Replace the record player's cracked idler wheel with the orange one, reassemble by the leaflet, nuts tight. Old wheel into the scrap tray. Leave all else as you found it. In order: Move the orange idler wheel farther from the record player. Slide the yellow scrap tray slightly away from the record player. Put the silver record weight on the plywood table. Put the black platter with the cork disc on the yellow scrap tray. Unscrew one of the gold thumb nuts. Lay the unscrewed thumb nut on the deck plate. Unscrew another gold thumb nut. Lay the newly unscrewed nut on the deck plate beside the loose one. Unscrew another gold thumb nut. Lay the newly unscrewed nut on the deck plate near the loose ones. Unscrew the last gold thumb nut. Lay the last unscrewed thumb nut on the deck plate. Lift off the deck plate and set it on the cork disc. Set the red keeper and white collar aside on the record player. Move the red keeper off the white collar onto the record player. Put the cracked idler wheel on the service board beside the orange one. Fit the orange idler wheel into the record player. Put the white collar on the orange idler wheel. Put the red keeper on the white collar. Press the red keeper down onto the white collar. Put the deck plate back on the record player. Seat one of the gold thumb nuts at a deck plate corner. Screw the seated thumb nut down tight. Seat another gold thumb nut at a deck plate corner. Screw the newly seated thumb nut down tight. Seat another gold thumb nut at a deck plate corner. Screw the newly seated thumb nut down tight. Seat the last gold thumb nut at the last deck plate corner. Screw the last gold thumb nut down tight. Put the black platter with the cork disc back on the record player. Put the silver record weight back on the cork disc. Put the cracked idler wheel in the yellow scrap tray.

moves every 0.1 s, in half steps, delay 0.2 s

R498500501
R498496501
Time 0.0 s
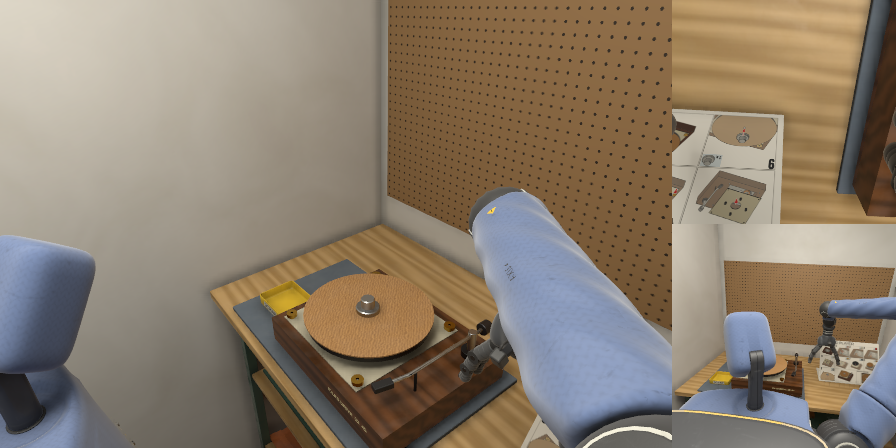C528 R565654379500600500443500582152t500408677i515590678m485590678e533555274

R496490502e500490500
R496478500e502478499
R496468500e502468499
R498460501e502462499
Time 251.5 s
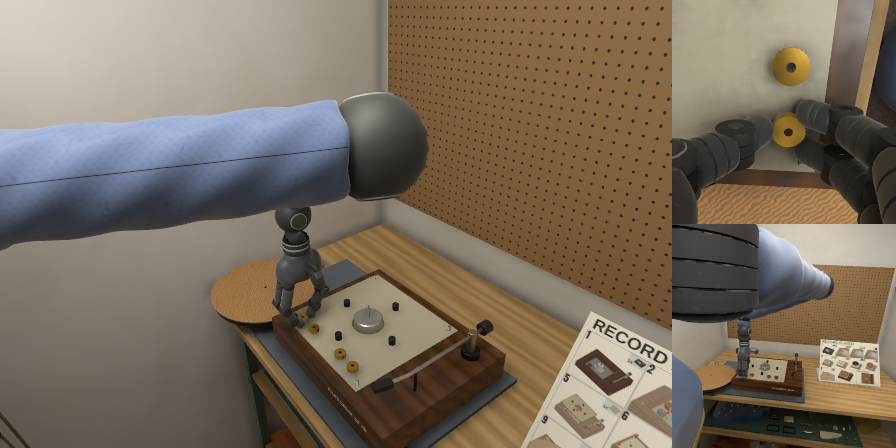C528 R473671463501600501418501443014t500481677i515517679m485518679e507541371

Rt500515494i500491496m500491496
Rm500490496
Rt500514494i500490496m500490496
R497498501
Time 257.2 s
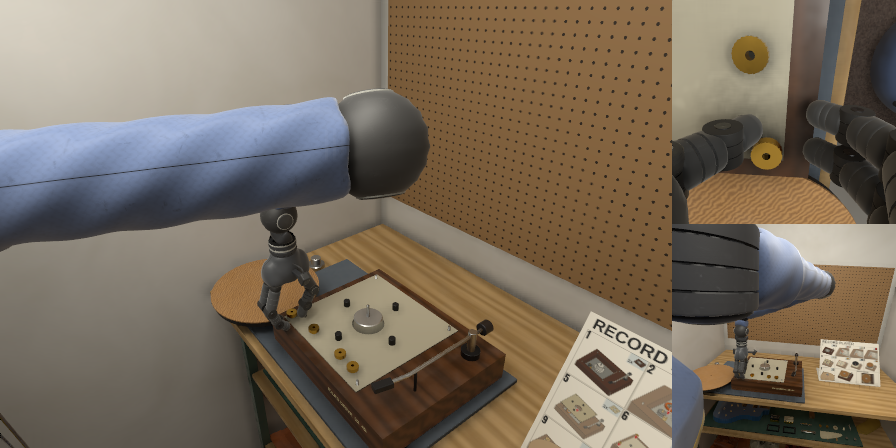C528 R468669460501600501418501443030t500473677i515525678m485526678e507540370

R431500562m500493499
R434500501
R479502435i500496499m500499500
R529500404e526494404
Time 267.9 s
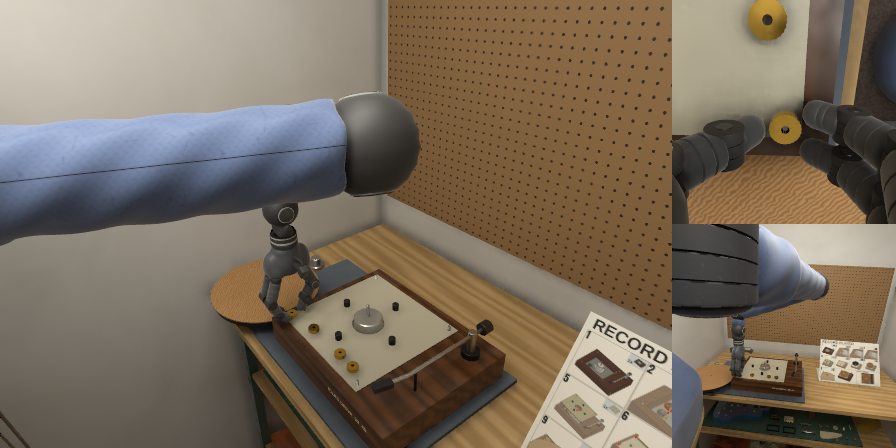C528 R466669466500600500416501446032t500472676i515526678m485526678e506542376

R538474465499496502500m500499500
R559496448i500499500e512488436
R560508447500498500500
R547510459
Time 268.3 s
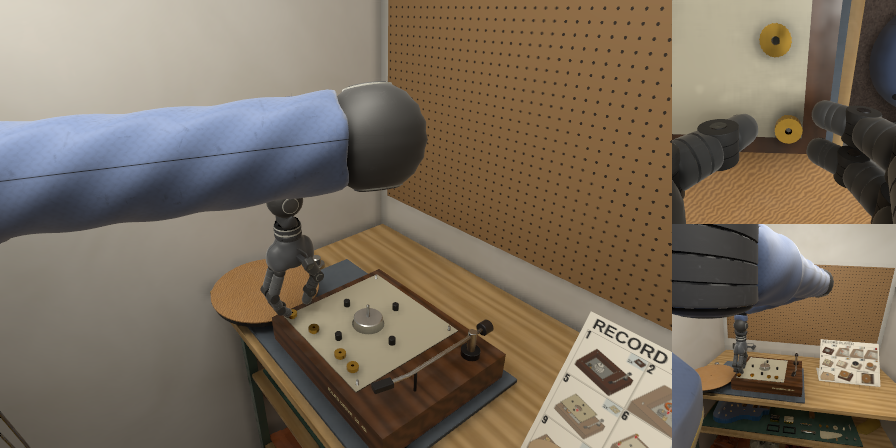C528 R470663463500600500417500445037t500469677i515530678m485529678e507538370

R526520476499498497500
R508526491
R498518499
R497506501500500500500
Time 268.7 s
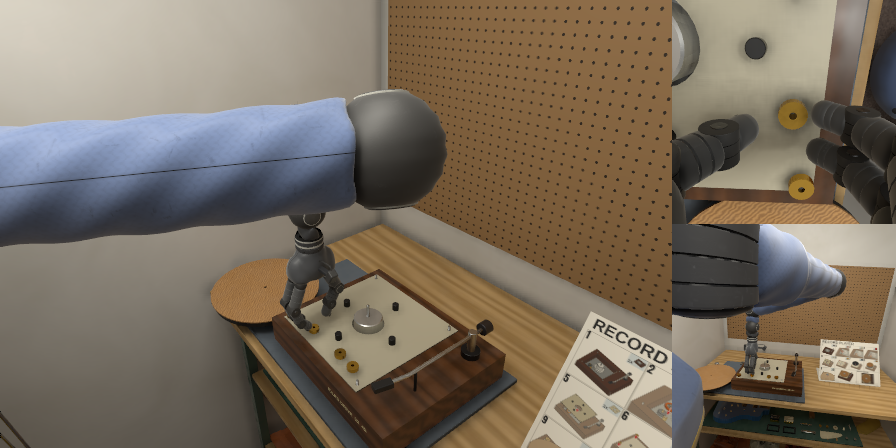C528 R481666454500600500418500443037t500470677i515529678m485528678e509538359

hold
hold
R493506496t500506500i500495500m500495500
R489512495
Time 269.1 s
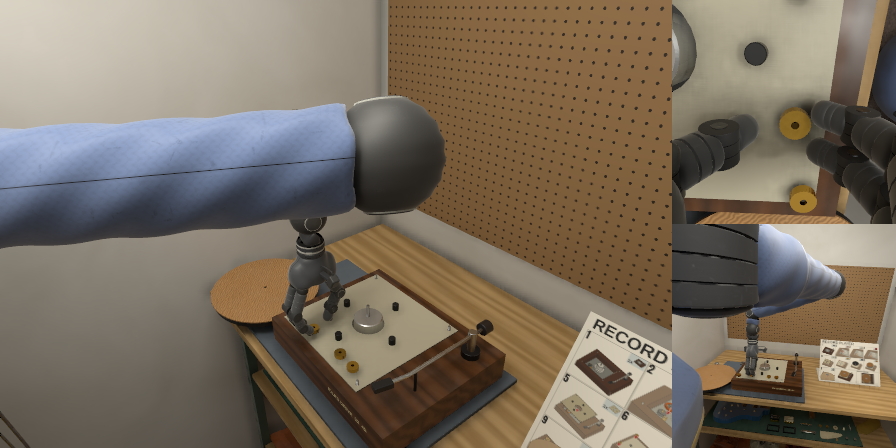C528 R481668454500600500418500443036t500470677i515529678m485528678e509540359

R491516496t500506500i500495500
R496514499t500506500i500495500m500495500
R498510499t500506500i500495500m500495500
Rt500506500i500495500
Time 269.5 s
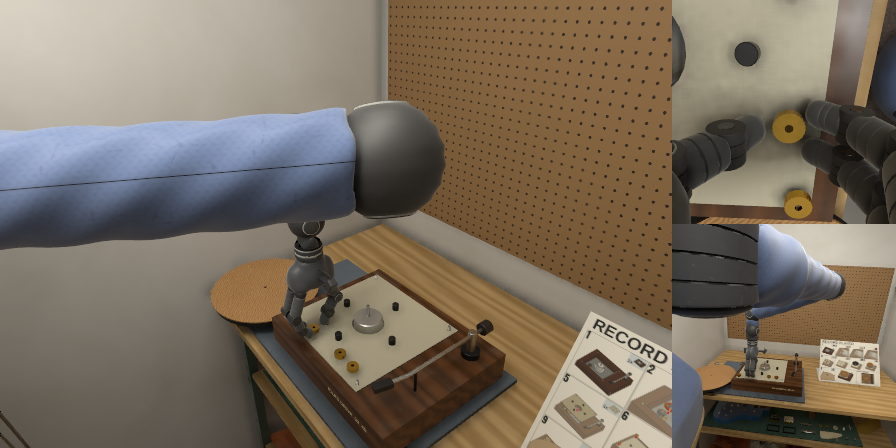C528 R480670453500600500418500443026t500475677i515524678m485524678e509541360

Rt500506500i500495500m500495500
Rt500506500i500495500m500495500
Rt500501500i500499500m500499500
Rt500505497i500497498m500497498
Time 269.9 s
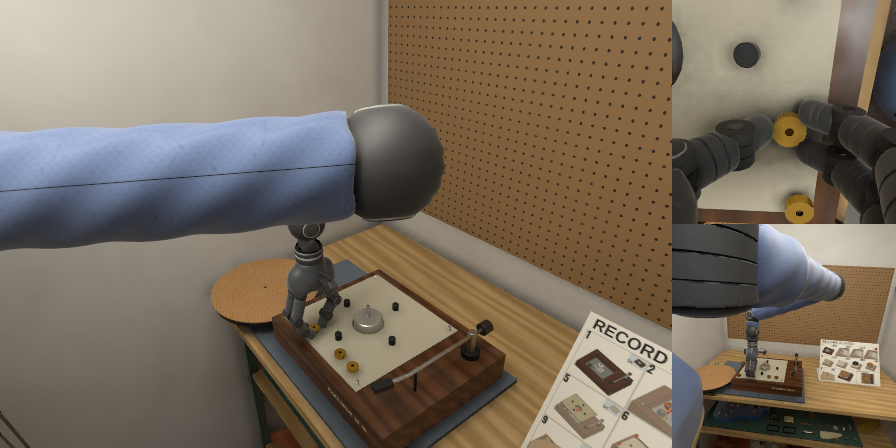C528 R480671453500600500418500443015t500481677i515519678m485519678e509541360

Rt500510495i500493497m500493497
Rt500515494i500490496m500490496
R496500499t500513495
R496496499
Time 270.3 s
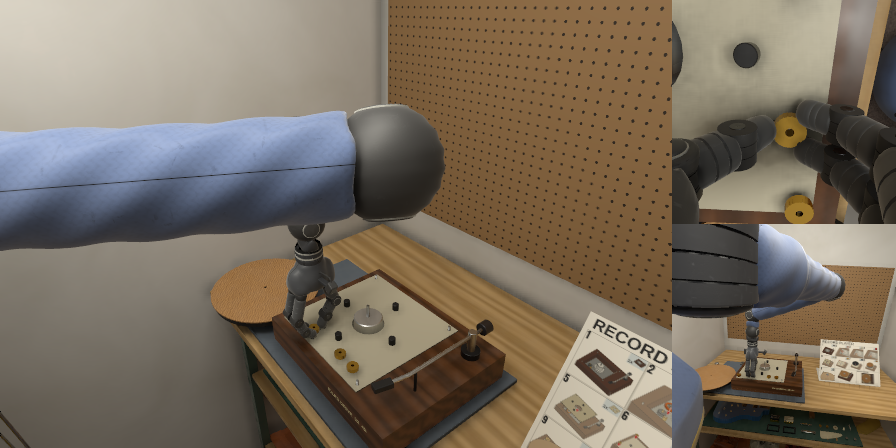C528 R480671453500600500418500443012t500483676i515518678m485518678e509542360

R496482499m500490496
R501466503
R510466517
R521478533e498482525
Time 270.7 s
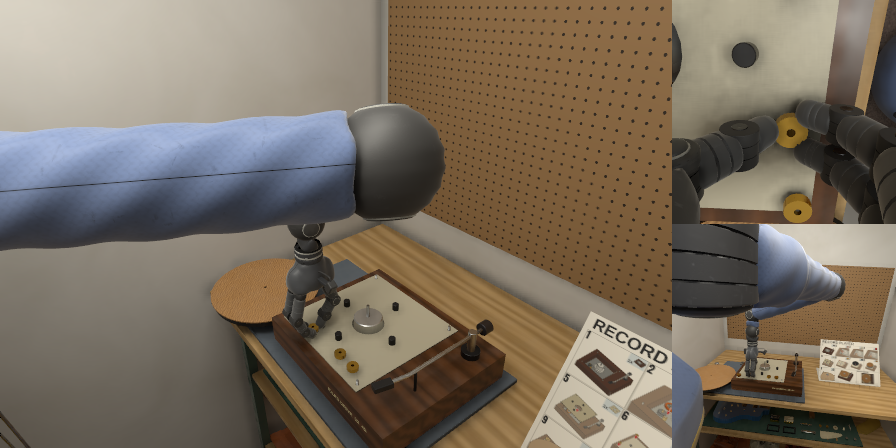C528 R480670453500600500418500443011t500484676i515518678m485518678e509541359

R536490558
R549496574
R555502583
R556498584
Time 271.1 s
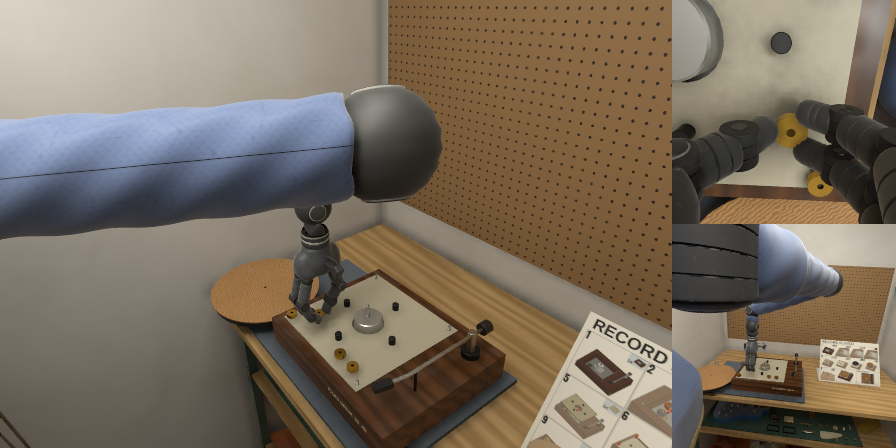C528 R485665460500600500418500443011t500484676i515518678m485518677e508537364

R556498584e482500573
R558498585e476498578
R558498585e475500580
R556496584
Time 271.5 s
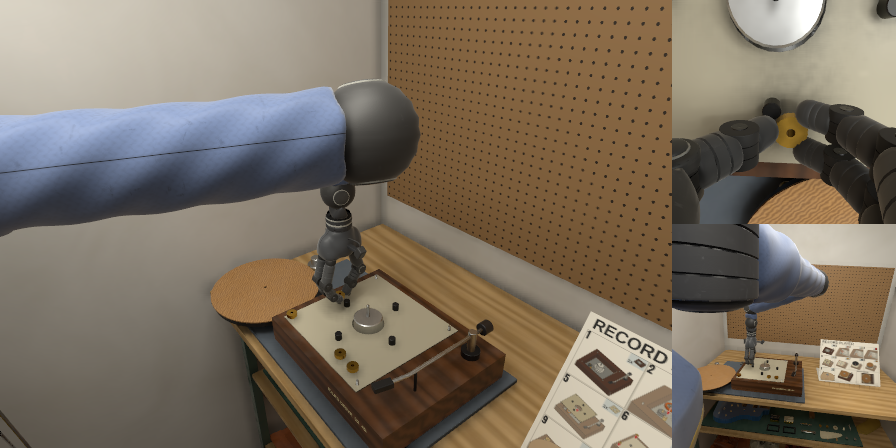C528 R497665478499600499418499443011t500484676i515518678m485518677e505538379

R555498583
R554500580
R544502566
R532504549
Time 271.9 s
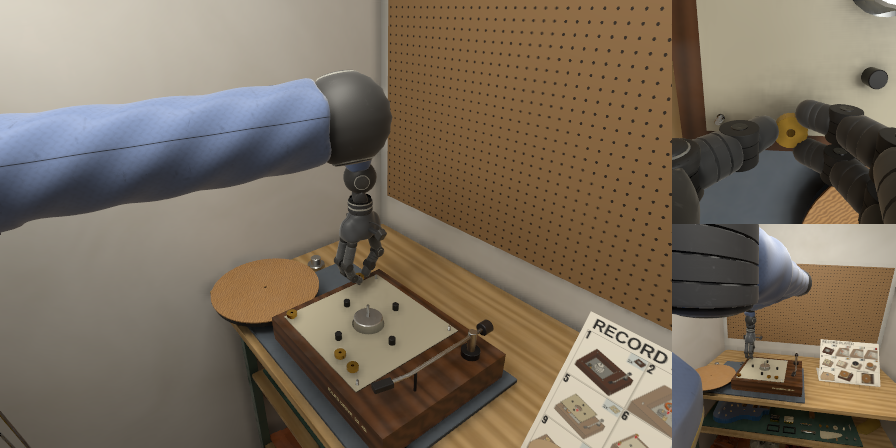C528 R510665496499600499418499443011t500484676i515518678m485518677e499539397

R518510527
R507518512
R499514502
hold
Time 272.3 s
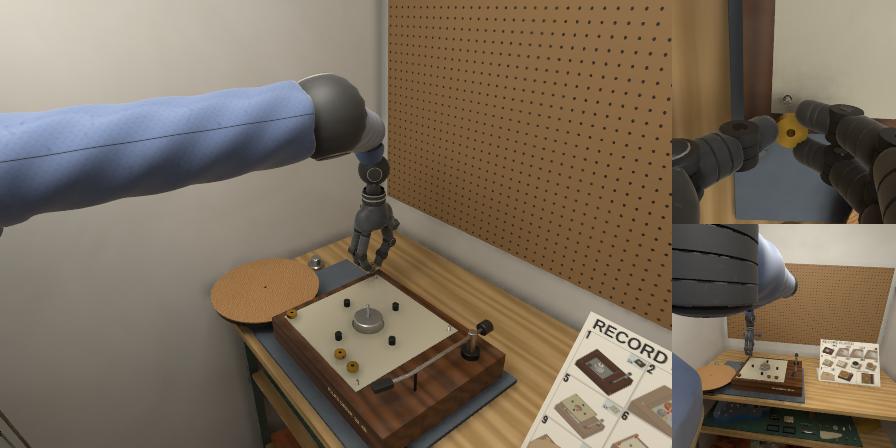C528 R518666507499600499418499443011t500484676i515518678m485518677e492542409

hold
R497500501501500498500
R499500497
R503500492
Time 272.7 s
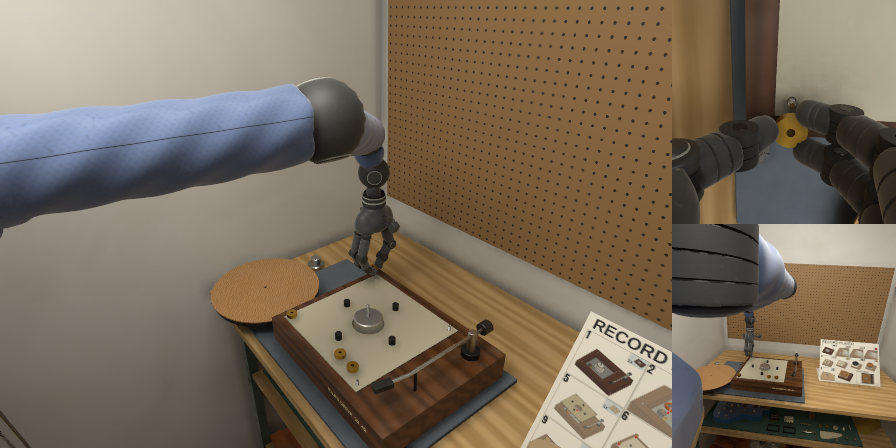C528 R518668508500600500418500443011t500484676i515518678m485518677e492543410

R505498489
R503498488
R502498489
R503500492
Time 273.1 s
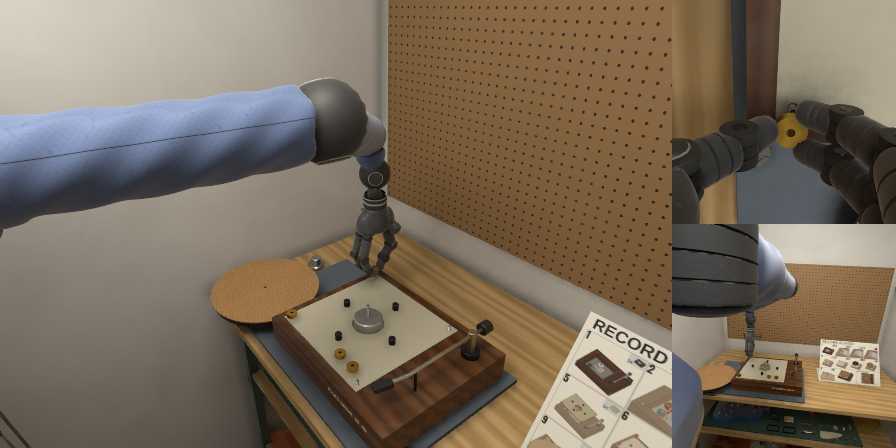C528 R519668506500600500418500443011t500484676i515518678m485518677e493543408

R502502494
R499502494
R498506496
R498508499
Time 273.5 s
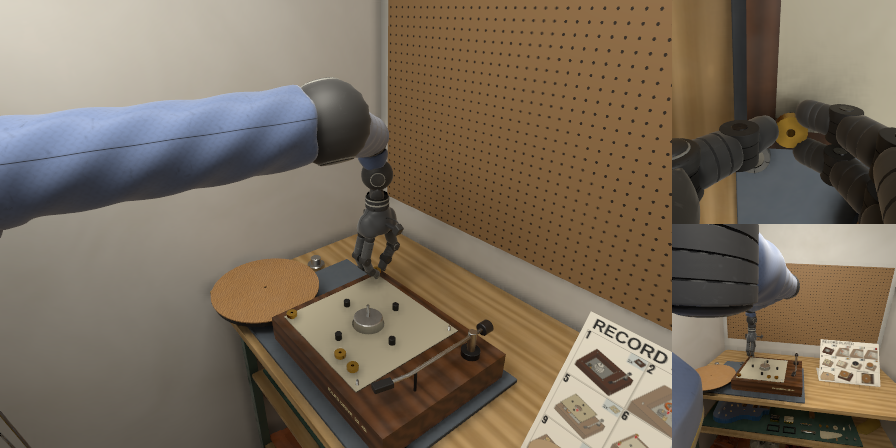C528 R520668505500600500418500443011t500484676i515518678m485518677e494543406

R498510499
R497510501
R498498499
hold
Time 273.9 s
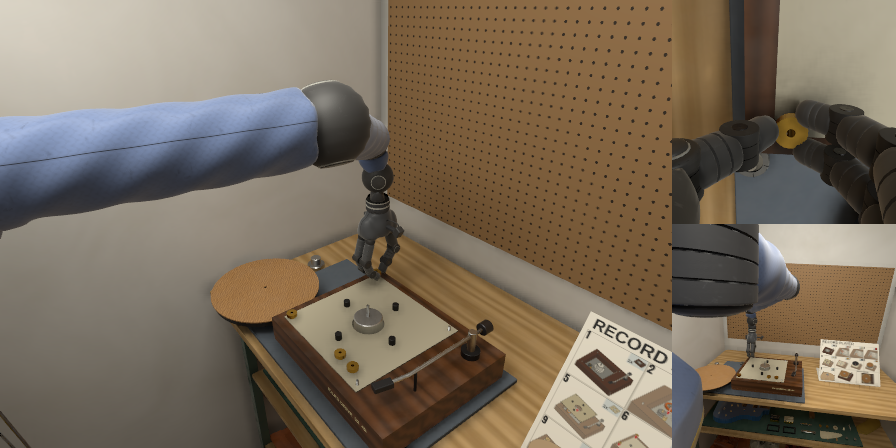C528 R520669504500600500418500443011t500484676i515518677m485518677e494544406

hold
hold
hold
hold
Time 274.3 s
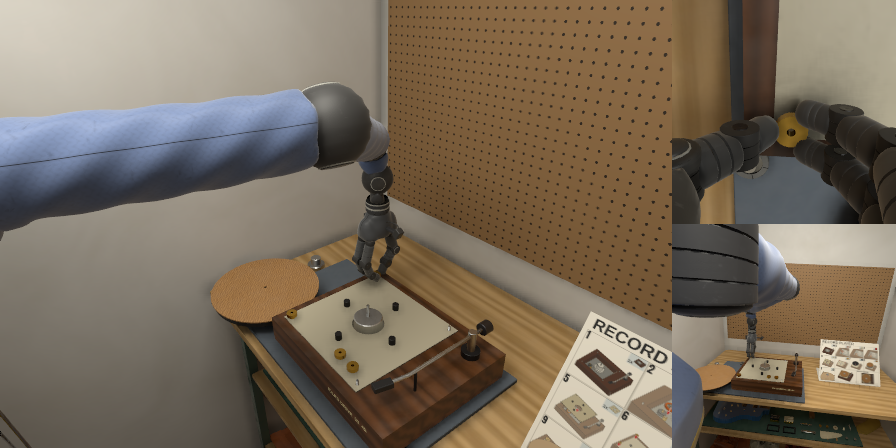C528 R520670504500600500418500443011t500485676i515517678m485519678e494544406

hold
R496506499
R497508498
R497506498
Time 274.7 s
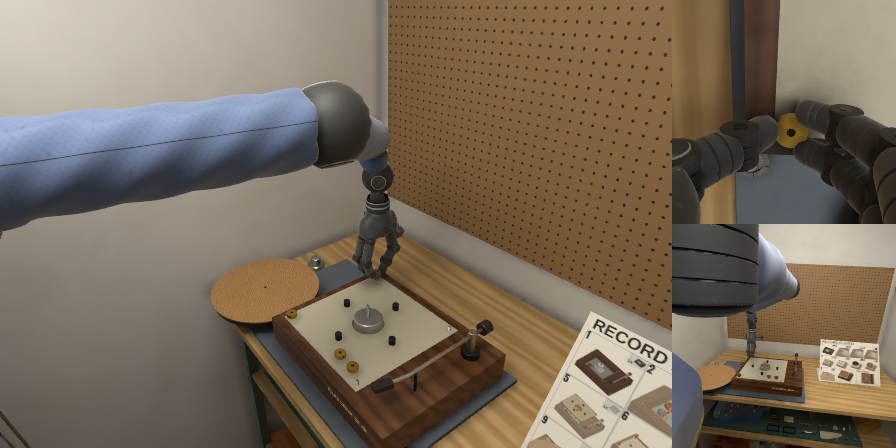C528 R521669504500600500418500443011t500485676i515517677m485518677e494544406

R497498501
R497498498
hold
hold
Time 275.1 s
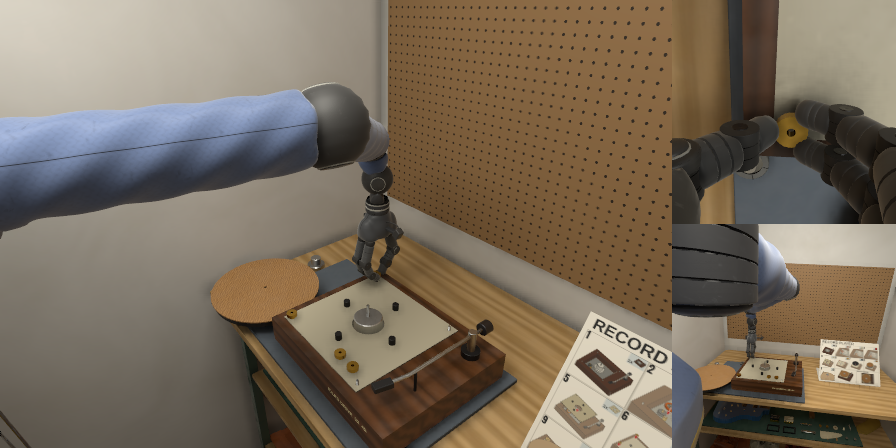C528 R520670504500600500418500443011t500485676i515517677m485518677e494544406

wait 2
Rt500510496
Rt500505498i500496498m500495498
Rt500499500i500501500m500501500
Rt500499500i500502500m500502500
Rt500498500i500503500m500503500
Rt500497500i500504500m500504500
Rt500491500i500507500m500507500
Rt500491500i500505500m500507500
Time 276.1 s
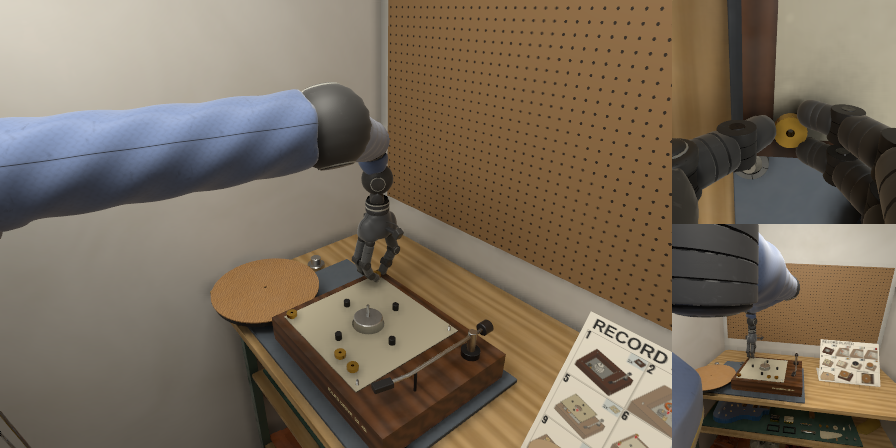C528 R520670504500600500418500443015t500482676i515519677m485521678e494544406

Rt500494500m500503500
Rm500499500
hold
R487496508
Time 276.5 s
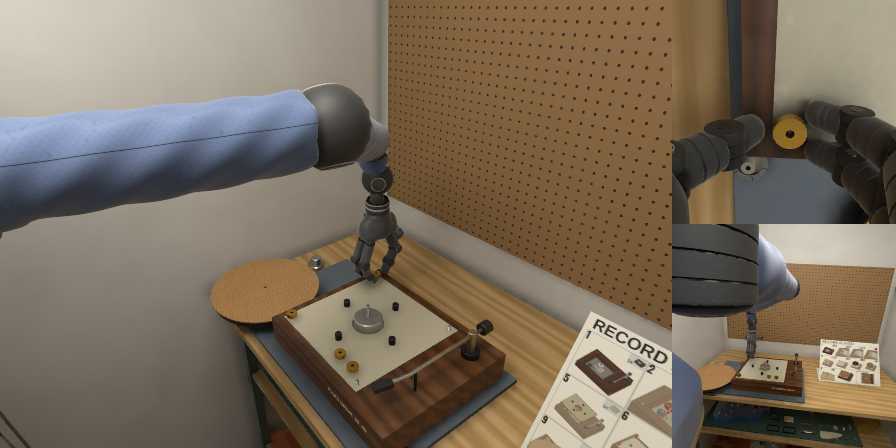C528 R520670504500600500418500443030t500473676i515525677m485527678e494544406

R470494519
R459492518
R457494507
R487498469499500502500
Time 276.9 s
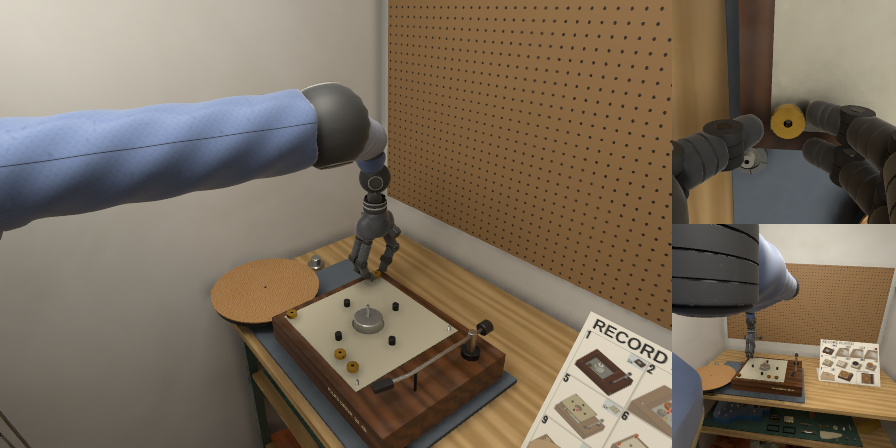C528 R518670506500600500418500443030t500473676i515525677m485525678e493544407

R528500423
R560500432
R570508482
R530504552
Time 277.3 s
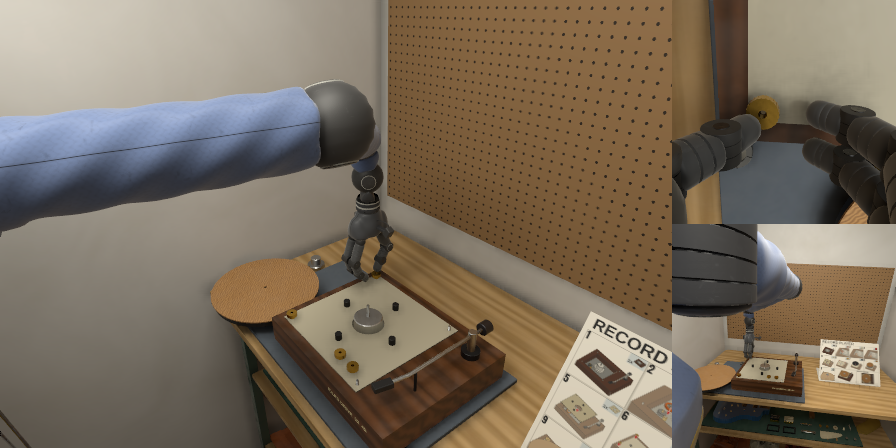C528 R516668500500600500418500443030t500472676i515525677m485525678e497543401

R470500593
R432498572i500500501m500497500
R429502512e498492499
R471506447
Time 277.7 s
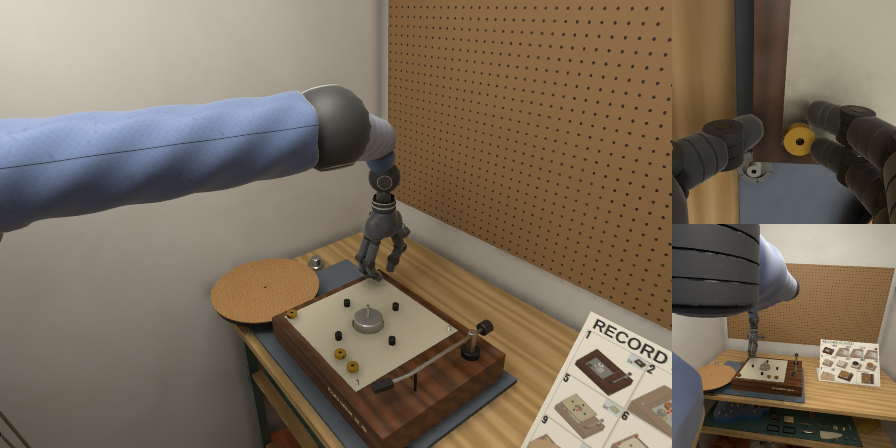C528 R522669506498600499418498443033t500473676i515527677m485530679e492545410

R522498406
R555498429
R568508481
R530504552
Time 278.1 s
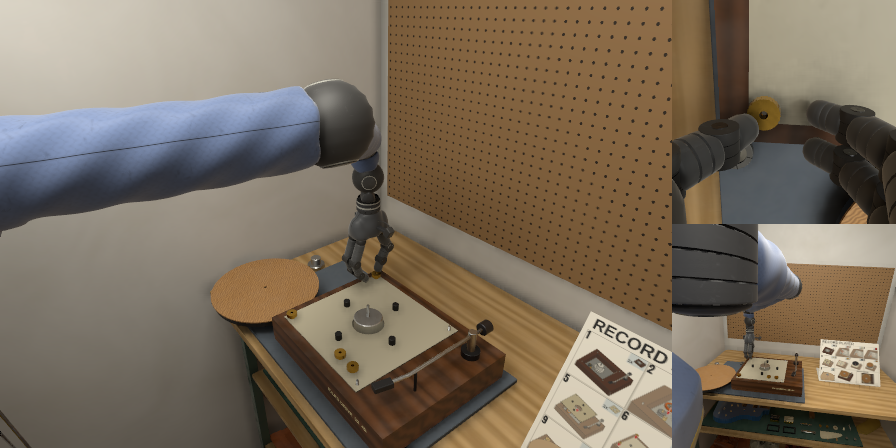C528 R516668501500600500418500443033t500470677i515525678m485526678e496542401

R470500593
R432498572
R431500513m500495499
R471502447i500496499
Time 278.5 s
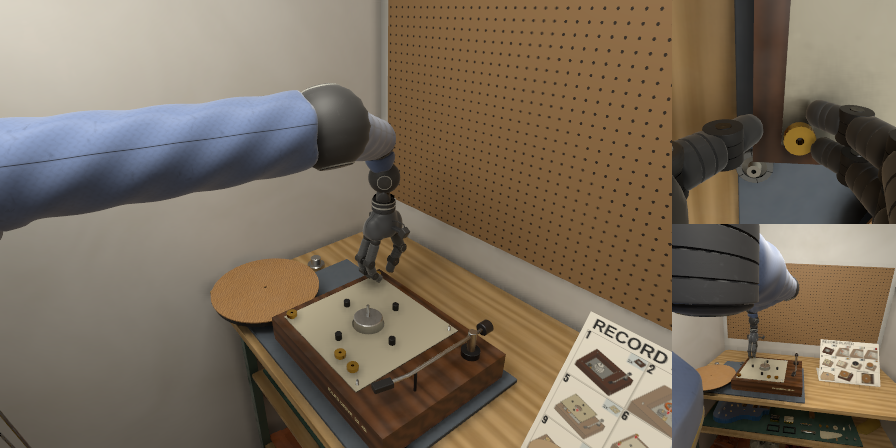C528 R522669506498600499418498443034t500473676i515528679m485530679e492545410

R521498405m500499500
R557498427e529492443
R568508481e495506511
R529502554e464510570
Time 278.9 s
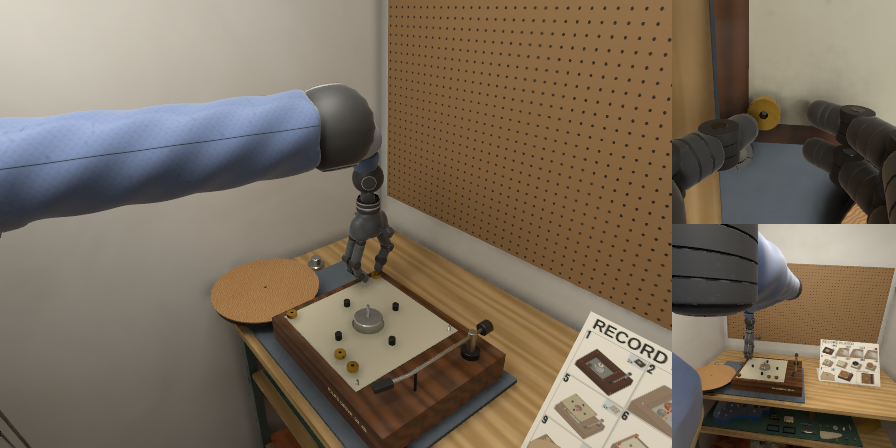C528 R516668501500600500418500443034t500469677i515526678m485525678e497544401

R470500593
R433496573
R431498513
R472500445i500495499
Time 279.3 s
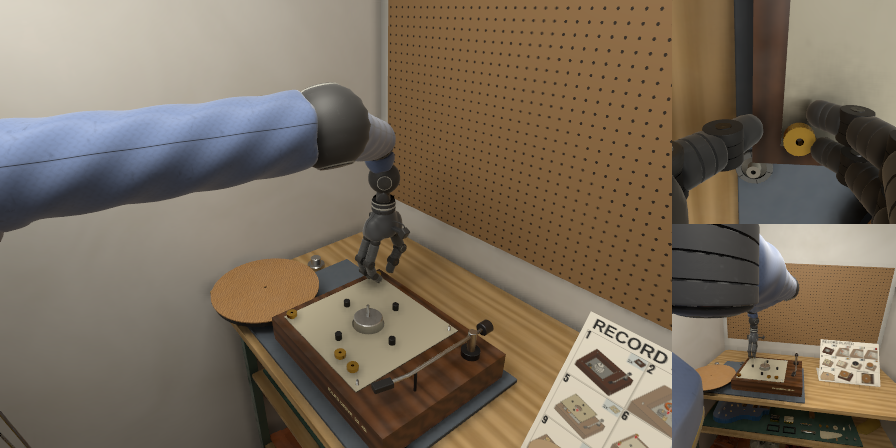C528 R522670506498600499418498443034t500473676i515528679m485530679e492545410

R521500405
R555498429i500499500
R566508482
R529502554
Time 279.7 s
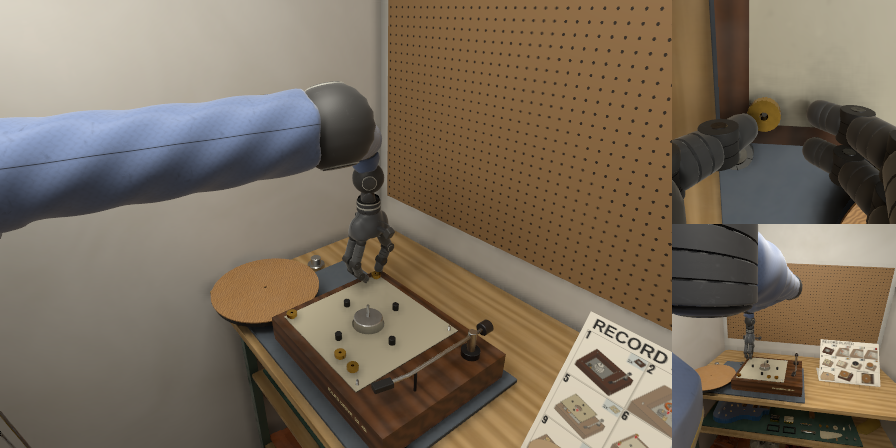C528 R516668500500600500418500443034t500469677i515525678m485526678e497543401

R470500593
R433498573
R431498513e500492500
R470502448
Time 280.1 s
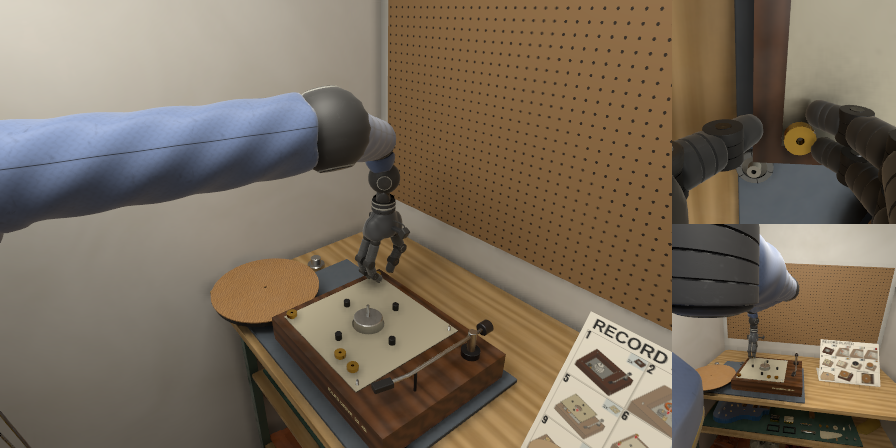C528 R522670506498600499418498443034t500473676i515528679m485530679e492546410

R521500405
R555498429
R567508480
R527502552
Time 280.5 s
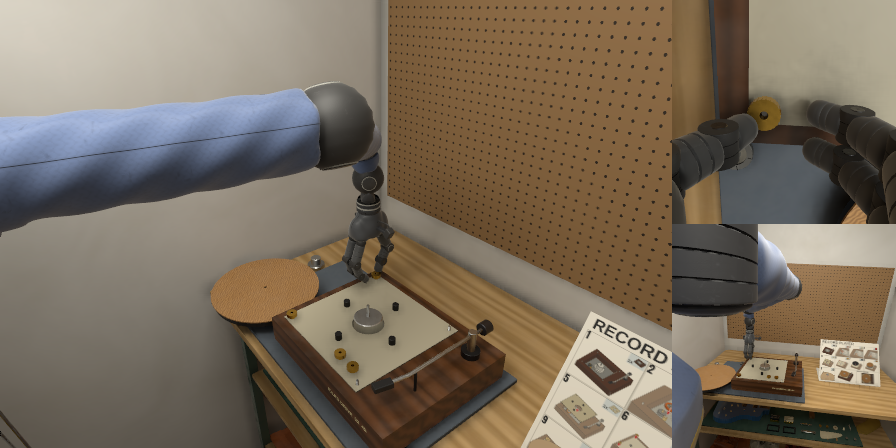C528 R516669501500600500418500443035t500468677i515526678m485526678e496543401

R469500592
R434498571
R431498513i500497499
R470500448i500495498
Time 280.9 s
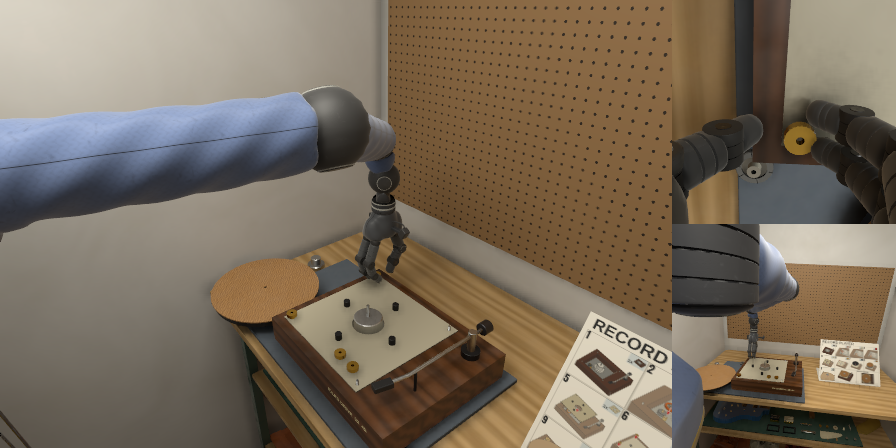C528 R522670506498600499418498443034t500473676i515528679m485530679e492546410

R521500405i500499499e546486410
R557500427
R567508480
R529502554
